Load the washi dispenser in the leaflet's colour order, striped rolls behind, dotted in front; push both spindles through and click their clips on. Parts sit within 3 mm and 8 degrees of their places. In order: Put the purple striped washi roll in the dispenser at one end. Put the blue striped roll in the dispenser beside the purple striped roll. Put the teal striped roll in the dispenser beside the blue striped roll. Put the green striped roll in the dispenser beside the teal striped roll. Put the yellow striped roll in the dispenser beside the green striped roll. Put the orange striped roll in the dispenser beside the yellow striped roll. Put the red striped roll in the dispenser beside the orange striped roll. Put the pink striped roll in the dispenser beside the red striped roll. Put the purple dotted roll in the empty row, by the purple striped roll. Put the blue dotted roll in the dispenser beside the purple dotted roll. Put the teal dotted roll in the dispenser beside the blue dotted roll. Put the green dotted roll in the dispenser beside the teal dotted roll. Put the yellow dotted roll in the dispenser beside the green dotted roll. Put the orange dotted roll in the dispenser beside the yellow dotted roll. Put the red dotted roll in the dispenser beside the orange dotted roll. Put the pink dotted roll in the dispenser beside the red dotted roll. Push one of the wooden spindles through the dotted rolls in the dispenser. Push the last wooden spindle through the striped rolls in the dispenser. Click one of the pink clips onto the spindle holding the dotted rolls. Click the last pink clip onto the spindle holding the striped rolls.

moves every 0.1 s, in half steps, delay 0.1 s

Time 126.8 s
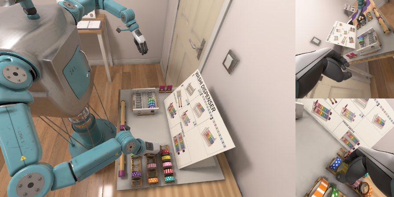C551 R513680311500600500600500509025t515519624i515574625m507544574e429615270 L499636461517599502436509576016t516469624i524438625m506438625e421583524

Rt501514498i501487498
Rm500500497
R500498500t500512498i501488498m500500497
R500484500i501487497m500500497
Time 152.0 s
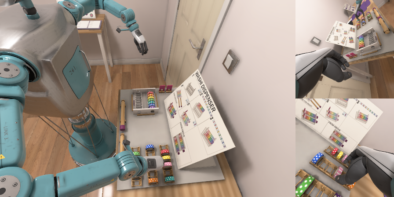C551 R515672296498599515600500509031t515515624i515579625m506543574e429597262 L499636461517599502436509576016t516469624i524438625m506438625e421583524

hold
hold
R500512500
R500524500
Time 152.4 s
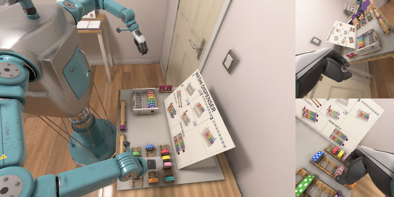C551 R515674296499599515600500509031t515515624i515579625m506543574e430598262 L499636461517599502436509576016t516469624i524438625m506438625e421583524

R500528500
R500524500t500503500i500497500
R498518501t500509500i500491500
R500510500t500501500i500497500
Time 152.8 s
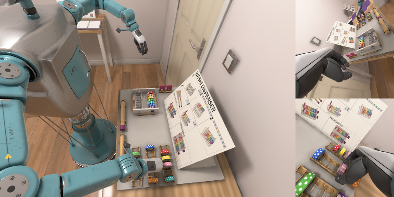C551 R515679296498599515600500509030t515515624i515578625m506543574e430600263 L499636461517599502436509576016t516469624i524438625m506438625e421583524

R502504499t500505499i501495499m500500499
Rt500509498i501491498m500500497
Rt501514497i502487497
Rt501513498i501488498m500500497
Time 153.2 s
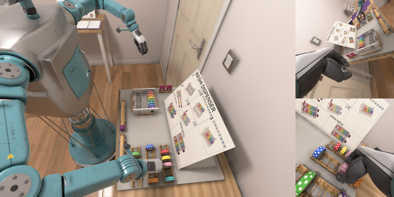C551 R515680296498599515600500509022t515521624i515572625m506543572e431600263 L499636461517599502436509576016t516469624i524438625m506438625e421583524

R500498500m500500497
R500484500m500500497
R500464500t501511498m500500497
R500438504m500500497
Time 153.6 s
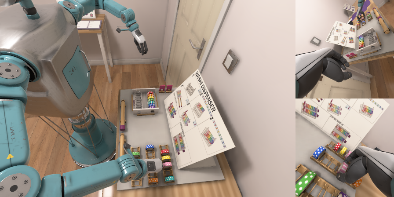C551 R515679296498599515600500509020t515522624i515572625m506543569e430600263 L499636461517599502436509576016t516469624i524438625m506438625e421583524

R500424512
R501438537m500500497
R500462567
R501482592e529508513
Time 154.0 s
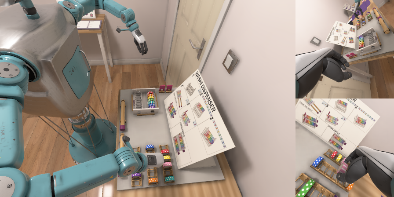C551 R515665301499599515600500509020t515522624i515572625m506543565e429596262 L499636461517599502436509576016t516469624i524438625m506438625e421583524

R501494606m500501498
R500500611
R498500612
R498500612
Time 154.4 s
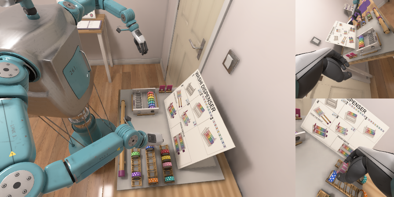C551 R515664323498599515600500509021t515522624i515572625m506544563e439601268 L499636461517599502436509576016t516469624i524438625m506438625e421583524

R501500613
R501500613e558528559
R500500611e559524565
R500500611
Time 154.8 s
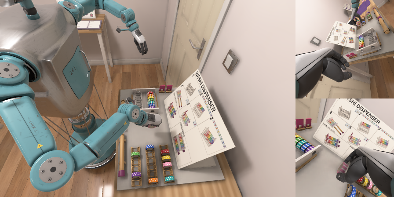C551 R515663347498599515600500509021t515522624i515572625m506544563e450607280 L499636461517599502436509576016t516469624i523438625m506438625e421583524

R498500612
R499498614
R500500611e545518589
R500500611499500498500e543514593
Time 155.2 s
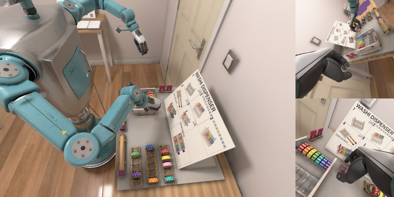C551 R515663371498599515600500509021t515522624i515572625m506544563e461613297 L499636461517599502436509576016t516469624i524438625m506438625e421583524

R500498611e536512597
R500500611e529510601
R499500609500500500500e523506602
R499504598e513504594
